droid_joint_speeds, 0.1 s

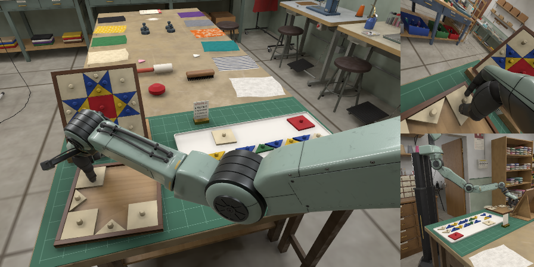R joints -18 45 53 -17 -65 30, 827 207 33, 0 0 -100, 99 -15 0, 12, tips 20 34 149, 21 78 150, 8 53 79, -13 50 71. Torso joints 653. Base. Camera 245 339 583, 53 -57 -63, -73 -69 0

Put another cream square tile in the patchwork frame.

[0.00, 0.00, 0.05, 0.01, -0.05, -0.02, 0.85, 0.000, 0.000, 0.000, 0.000, 0.000, 0.000, 0.000, 0.002, -0.011, 0.000, 0.004, 0.017, 0.000, 0.000, 0.000, 0.00]
